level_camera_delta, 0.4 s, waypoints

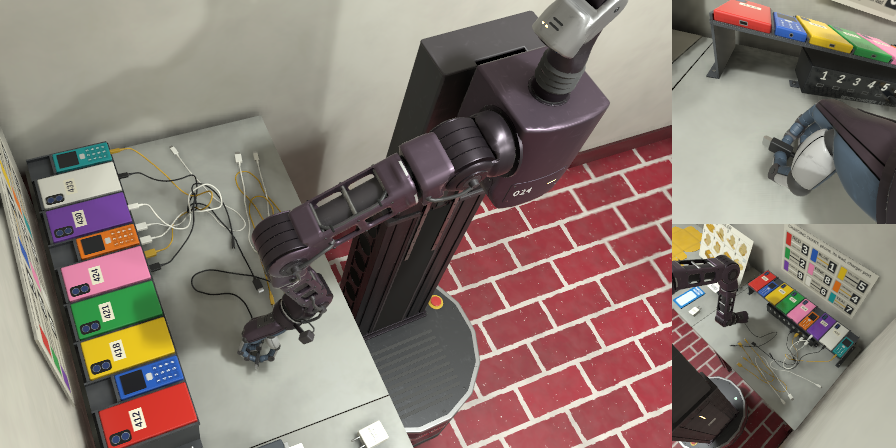R 16 1431 552, -1 90 -43, -100 0 2, 0, tips 15 29 90, 16 45 92, 5 38 53, -8 36 47, -18 35 43. Base. Camera 1450, 11 84 53, 99 -12 0

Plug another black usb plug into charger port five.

R500500500500500500500t501509496i502491494r500499500l500500500 B500500500
